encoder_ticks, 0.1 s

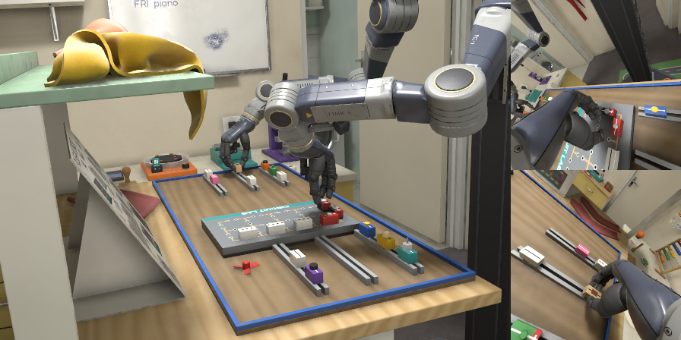R joints 93 46 -82 80 57 -54 -20, 458 -475 49, -1 1 -100, 100 0 -1, 13, tips 15 33 124, 24 61 125, 6 61 125, -10 40 63, -21 39 57. L joints 23 59 -79 66 95 -92 -99, 425 49 88, -1 -1 -100, 76 64 -1, 25, tips 15 -27 124, 24 -67 125, 6 -67 125, -10 -40 64, -22 -39 57. Torso joints 638. Base. Camera 881 1039 424, -29 -92 -24, -95 32 -6
3103,2571,1116,2955,2701,1439,1822,13,15,33,124,24,61,125,6,61,125,-10,40,63,-21,39,57,2306,2716,1147,2802,3124,1001,924,25,15,-27,124,24,-67,125,6,-67,125,-10,-40,64,-22,-39,57,638,0,0,2048

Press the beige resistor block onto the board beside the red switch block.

3109,2583,1121,3006,2687,1404,1864,0,18,53,117,22,51,122,6,50,121,-10,40,60,-20,39,55,2417,2687,1147,2860,3097,1068,1039,25,15,-27,124,23,-67,125,6,-66,125,-10,-40,65,-21,-39,58,639,0,0,2048
